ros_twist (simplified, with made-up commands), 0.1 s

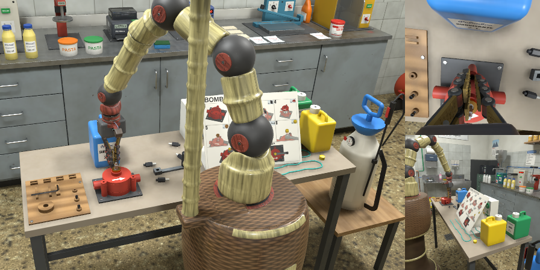R 473 324 84, 1 -1 -100, 18 -98 1, 7. Base. Camera -930 528 1012, 81 -32 -50, -33 -94 6

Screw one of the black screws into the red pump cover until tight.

twist: {linear: {x: 0.006, y: 0.010, z: 0.000}, angular: {x: 0.01, y: 0.00, z: -2.15}}
gripper: {position: 0.000}
cmd_vel: {linear: {x: 0.000, y: 0.000}, angular: {z: 0.00}}
